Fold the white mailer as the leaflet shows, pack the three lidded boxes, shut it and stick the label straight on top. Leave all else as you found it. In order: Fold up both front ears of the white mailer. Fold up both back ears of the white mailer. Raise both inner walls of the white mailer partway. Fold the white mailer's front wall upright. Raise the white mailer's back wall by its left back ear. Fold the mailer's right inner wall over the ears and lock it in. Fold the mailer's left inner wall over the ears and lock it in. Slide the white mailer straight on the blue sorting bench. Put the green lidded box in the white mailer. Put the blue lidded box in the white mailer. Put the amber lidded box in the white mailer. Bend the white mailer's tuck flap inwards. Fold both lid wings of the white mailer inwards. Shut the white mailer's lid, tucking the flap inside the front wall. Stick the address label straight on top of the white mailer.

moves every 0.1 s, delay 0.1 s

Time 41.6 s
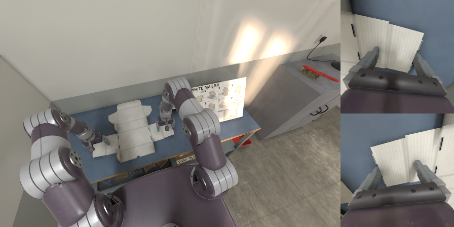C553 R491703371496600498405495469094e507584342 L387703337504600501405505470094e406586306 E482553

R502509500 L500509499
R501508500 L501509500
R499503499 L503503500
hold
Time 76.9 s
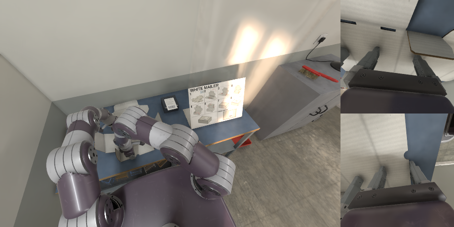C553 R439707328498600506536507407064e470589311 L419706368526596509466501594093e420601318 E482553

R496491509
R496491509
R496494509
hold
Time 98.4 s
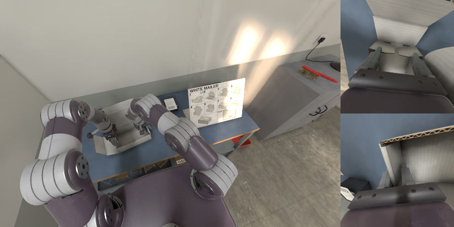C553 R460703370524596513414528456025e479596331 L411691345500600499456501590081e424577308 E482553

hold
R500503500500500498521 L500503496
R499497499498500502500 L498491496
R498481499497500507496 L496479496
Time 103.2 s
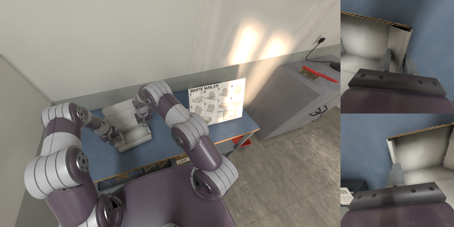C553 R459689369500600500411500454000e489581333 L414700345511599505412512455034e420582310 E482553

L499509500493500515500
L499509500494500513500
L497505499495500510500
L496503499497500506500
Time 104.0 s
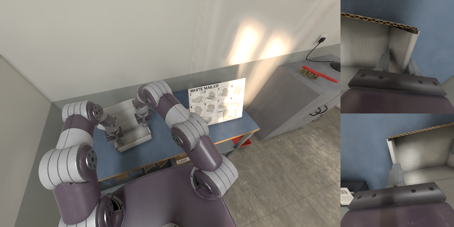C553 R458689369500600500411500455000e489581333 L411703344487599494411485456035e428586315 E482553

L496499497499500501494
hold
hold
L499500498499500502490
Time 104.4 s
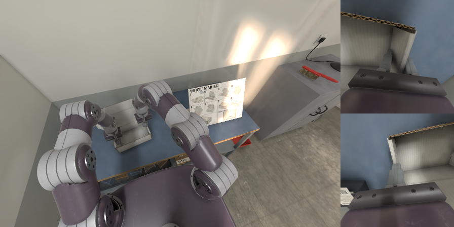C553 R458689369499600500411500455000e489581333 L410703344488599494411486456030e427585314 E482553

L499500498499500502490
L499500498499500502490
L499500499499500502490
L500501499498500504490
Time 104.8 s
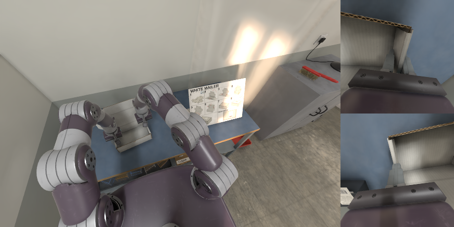C553 R459689369500600500411500454000e490581333 L410703344488599494411486456019e427585314 E482553

L500501500496500507490
L500502499495500509491
L500502499495500510490
R503506498499500500500 L500503499495500510490
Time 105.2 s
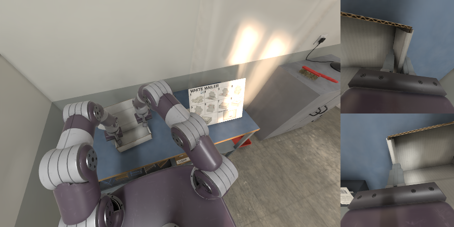C553 R459689369500600501411500454000e490581333 L410703344481598491413479456021e429586315 E482553

L500504499495500509490
L500505499496500507490
L500505499497500505490
L501505500498500504490
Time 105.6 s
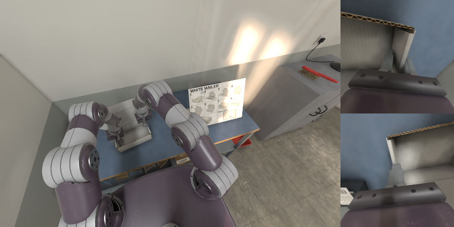C553 R458689369499600500411500454000e490581334 L409703344475596488414472456025e432588317 E482553

L501505500498500504490
hold
L501502500499500502520
L502496500501500498500
L503481501504500492496
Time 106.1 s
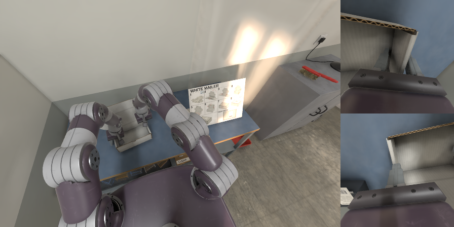C553 R459689369499600500411499454000e490580333 L409703343476596488414474456045e431587315 E482553

L504469501506500488500
L504464502507500486494
L504464502507501486500
L503473502505500490500
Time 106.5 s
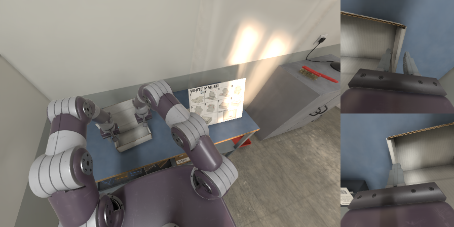C553 R459689369499600500411499454000e490581333 L411691344493600497411492455035e428576311 E482553

L502488501502500495500
L501501500500500498464
L501506499
L501506500
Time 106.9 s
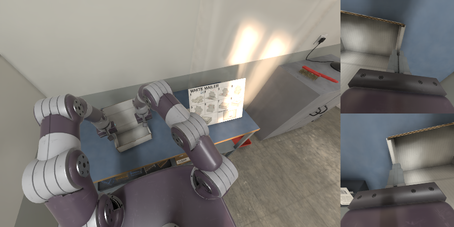C553 R459689369499600500411499454000e490581333 L411688344500600500411500455000e425572308 E482553

L501505500
L501505500
L501506500
L501507500
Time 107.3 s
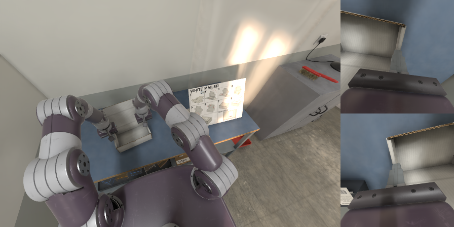C553 R458689369499600500411499455000e490581333 L411689344500600500411500455000e425573309 E482553

hold
hold
hold
R503499499 L499499501
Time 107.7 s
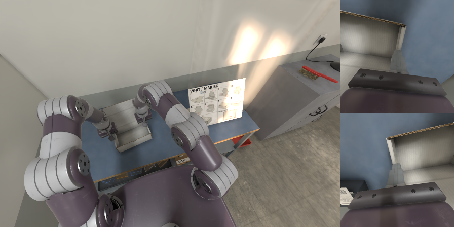C553 R458689369499600500411499455000e489581334 L411689345500600500411500455000e424574309 E482553

R503493500499500499530 L499492501500500501530
R502492500 L500491501
R502494499
hold
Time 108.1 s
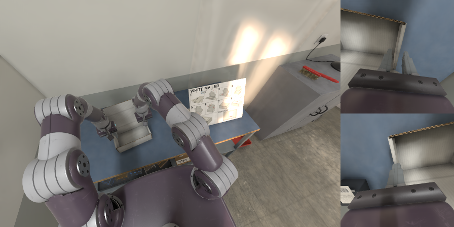C553 R459687368500600499411500455000e490579332 L411687344500600500411500455030e425572307 E482553

hold
hold
R500501499 L500501500
R501506499 L500506500
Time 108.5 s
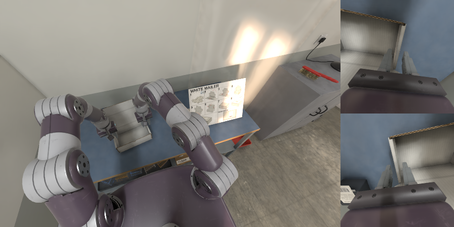C553 R459687368500600499411500455030e490579332 L411687344500600500411500455030e425572307 E482553

R501512499 L501512499
R501515499 L501515499
R500514499 L501514499
R501509499 L501509499
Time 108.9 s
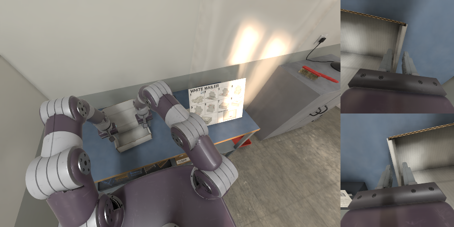C553 R459693368500600499411500455030e489583333 L411693344500600500411500455030e424576309 E482553

hold
L501499499
R501499499501501500470 L501499499501500500470
hold
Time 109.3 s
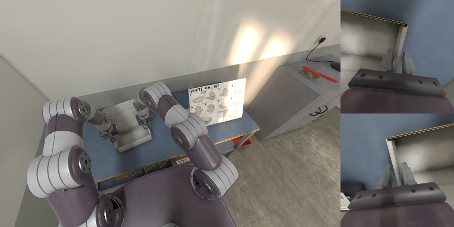C553 R459694368500600500411500455028e489584334 L411694344500600500411500455030e424577310 E482553

R500499499500500500500 L500499500500500500500
R499499499
L502499500
hold
R501499498 L503499500
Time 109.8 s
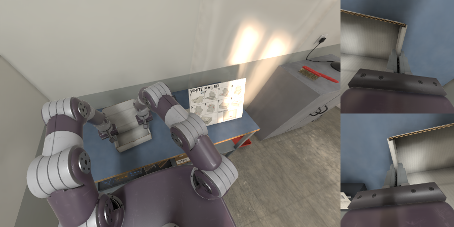C553 R459694368500600500411500455009e489584333 L411694344500600500411500455008e424577310 E482553

R506499497500501501500 L507499500500501500500
R512499495500502501500 L512499500500502500500
R519499492500503501500 L519499499500503499500
R525499490500504500500 L524499499500504499500
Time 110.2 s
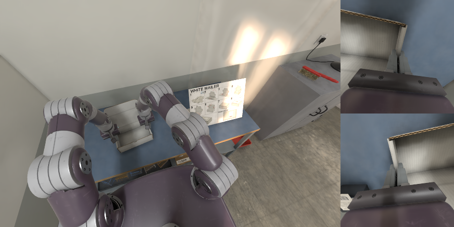C553 R463694367500600500410500457009e491582333 L414694344499600500410499457008e426577310 E482553

R528499489499505500500 L527499500500505500500
R530499489499506500500 L529499500500506500500
R529499489499506500500 L528499500501506499500
R527500489499505500500 L526499500501505499500
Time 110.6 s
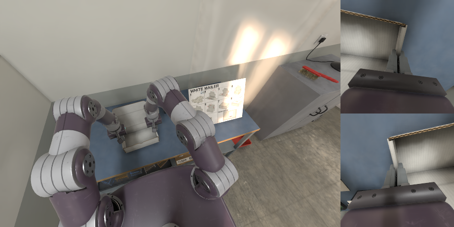C553 R475694363500600501407500464009e496577334 L424694344499600499406499465008e432576311 E482553

R521500491499504500500 L521499500501504499500
R515499493499503500500 L516499500501503499500
R507499495 L509499500
R502500497499500500521 L504499500501500500521
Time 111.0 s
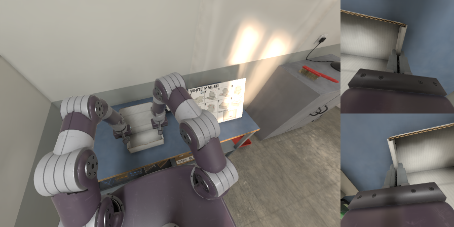C553 R483694360500600501405500469009e500574334 L431694344500600499405499470008e436575311 E482553

R499500498
R500499499499500500500
hold
R500498499
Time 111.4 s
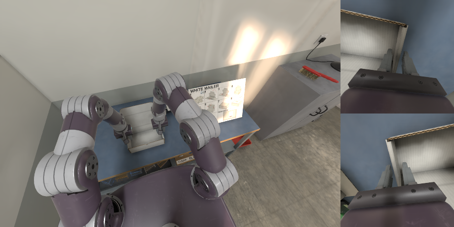C553 R484694360500600500405500469030e500574334 L432694344499600500405500470029e437575311 E482553

R500494499 L501494499
R500487499 L500487499
R501479499 L500479499
R501475499 L501475498
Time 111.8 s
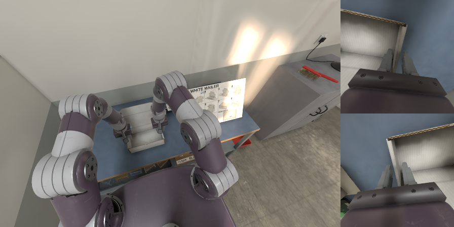C553 R483690360500600500405500469030e501572333 L432691344500600500405500470029e437573310 E482553

R501483499 L501483499
L500494499
hold
hold
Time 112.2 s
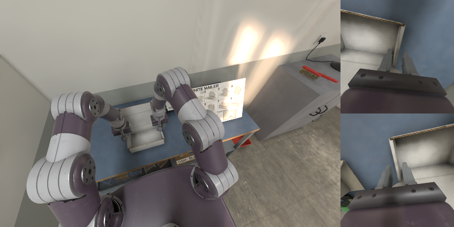C553 R483685360500600500405500469030e502567331 L432685344500600500405500470029e438568307 E482553

hold
L501499499
R501498498
R501498498
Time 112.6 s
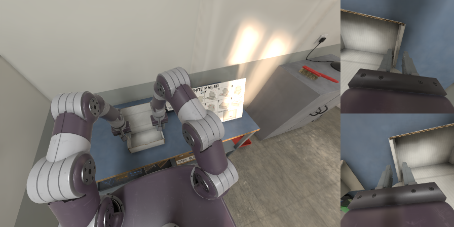C553 R484685360500600500405500469030e503567331 L432685344500600500405500470029e438568307 E482553

hold
hold
R511485491500504500504 L500488491
R522472484500508500508 L499478482499500499500
R532472483500513500500 L496476477
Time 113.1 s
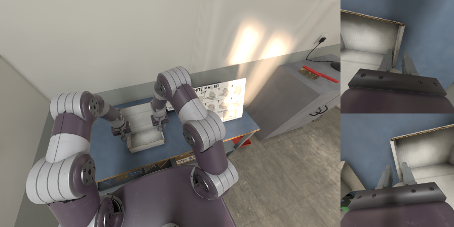C553 R486682358500600500404500472030e504564328 L432683343500600500405500470029e438566305 E482553

R540478485500516500504 L492479475498500500500
R544483488499518499500 L488483475498500500500
R544485490499518499504 L486485476498500499500
R543485490500518499500 L486486475498500499500
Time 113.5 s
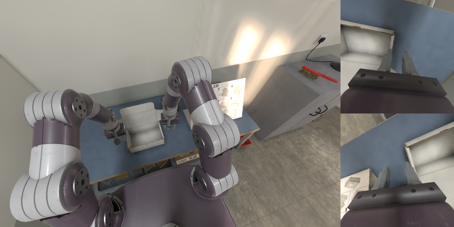C553 R501672353499600500400499494042e515553324 L428674333501600499405500470029e436558298 E482553

R544485489500518499504 L486486473498500500500
R545485488499518499500 L485486472498500500500
R542486489499517499500 L486487475498500500500
R527491493500511499500 L492491484498500500500
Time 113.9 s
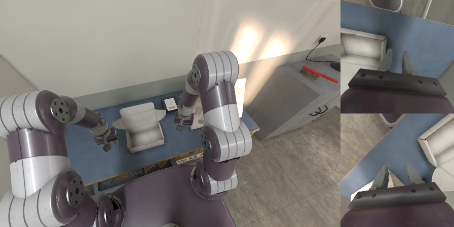C553 R520666349499600500402499520050e527546318 L422668323502600497405501470029e433552289 E482553

hold
Re499498506 Le500500500
L499500500
hold
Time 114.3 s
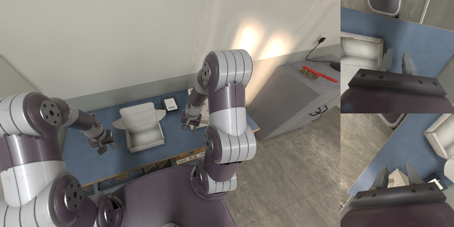C553 R526664348500600500405500530050e531545316 L420667319502600495405500470029e432550287 E482553

hold
B499498504
B496495510
B494492518
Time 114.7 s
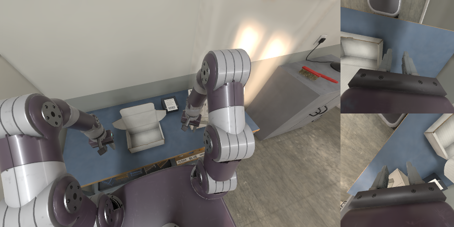C553 R526665348500600500404500529050e531545317 L420667319502600495405500470029e432551287 E482553

B491489526
B489486533
B486483539
B484479546
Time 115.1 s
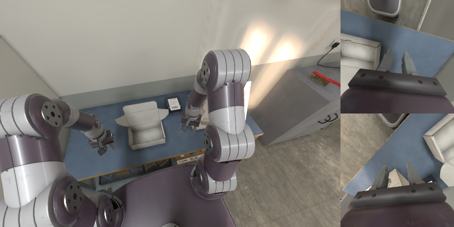C553 R526665347500600500404500530050e531545316 L420667319502600495405500470029e432551286 E482553

B483476552
B481474558
B479472563
B478470567
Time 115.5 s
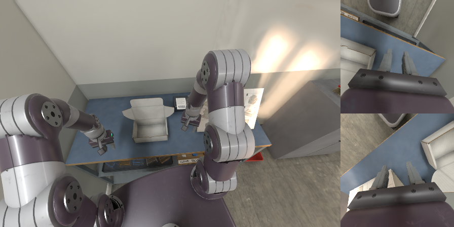C553 R526665348500600500404500530050e531545317 L420667319502600495405500470029e432551286 E482553

R501499499 B476468571
B475465576
B475464578
B474463582
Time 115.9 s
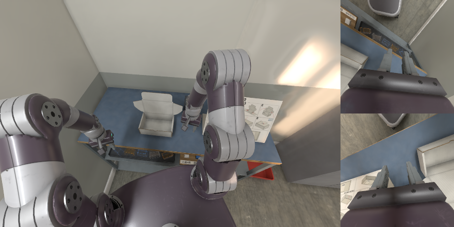C553 R526665348500600500404500530050e531545317 L420667319502600495405501470029e432551287 E482553

B473463582
B473462584
B473462583
B473462584
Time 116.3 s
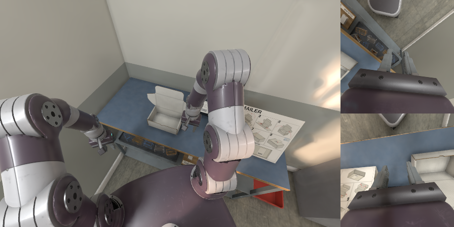C553 R526665348500600500404500530050e531545317 L420667319502600495405501470029e432551287 E482553

B473462583
B474463579
B475465576
B476467573
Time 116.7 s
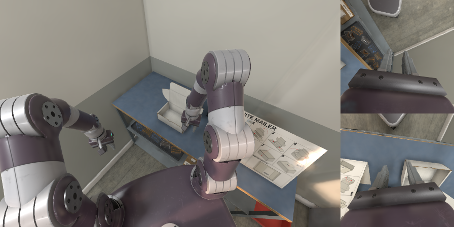C553 R526665348500600500404500530050e531545317 L420667319502600495405501470029e432551287 E482553

B478469569
B479470566
B480473561
B481475556
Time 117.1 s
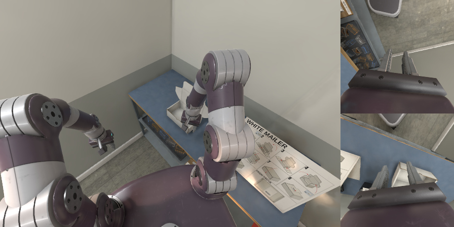C553 R526665348500600500404500530050e531545317 L420667319502600495405500470029e432551287 E482553

B484478548
B485481543
B487484537
B490487529
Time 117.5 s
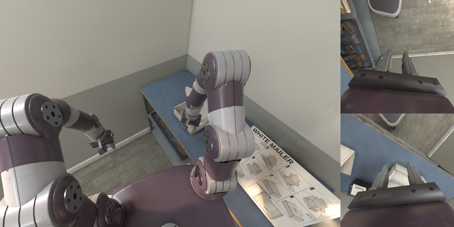C553 R526665348500600500404500530050e530545317 L420667319502600495405500470029e431551287 E482553

B493490522
B495494514
B497497507
hold
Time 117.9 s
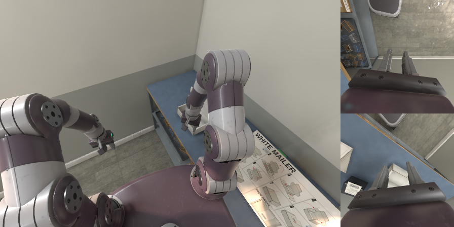C553 R526665348500600500404500530050e530545317 L420667319502600495405500470029e431551287 E482553

hold
hold
hold
hold
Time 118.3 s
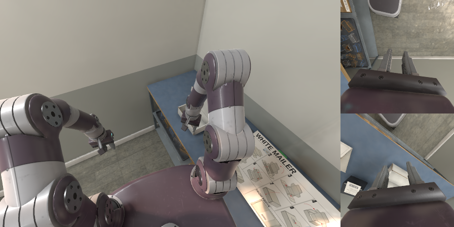C553 R526665348500600500404500530050e531545317 L420667319502600495405500470029e432551287 E482553

R523493503500507500500
R545488507501515500500
R554486508501518499500
R555486508501518498500
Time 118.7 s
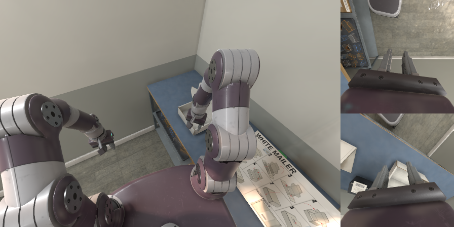C553 R539662350499600501410499543050e539543315 L420667319502600495405500470029e432551287 E482553

R554486508501518498500
R553485508500518499500
R554485509500518498500
R554486508501517498500
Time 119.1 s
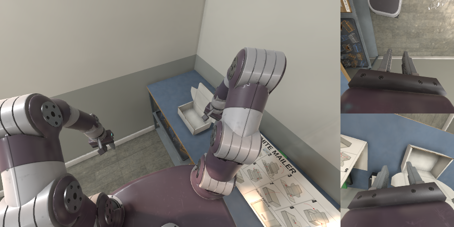C553 R559657354500600501423499563050e547543313 L420667319502600495405500470029e432551287 E482553

R555486508501518498500
R555486508500518498500
R554490504500517498500
R554496500501515498503
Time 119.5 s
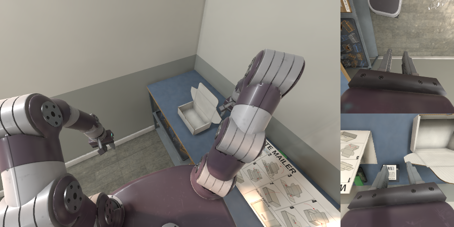C553 R582651358501600501442500581050e557545314 L420667319502600495405500470029e432551287 E482553

R553507493501509498500
R552515486500503499504
R550519483500500499500
R550520482500500499505
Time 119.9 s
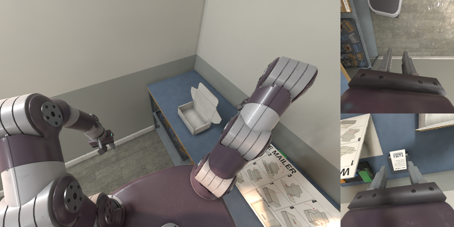C553 R604654356502600501454500589057e569551315 L420667319502600495405500470029e431551287 E482553

R549520482
R549520482500500498504
R549520482
R548520481501500499505
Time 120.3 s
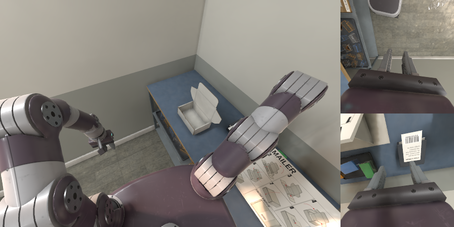C553 R626663349502600501454500589066e583561314 L420667319502600495405500470029e431551287 E482553

R546521476
R542522471500500498503
R534524465
R529525459
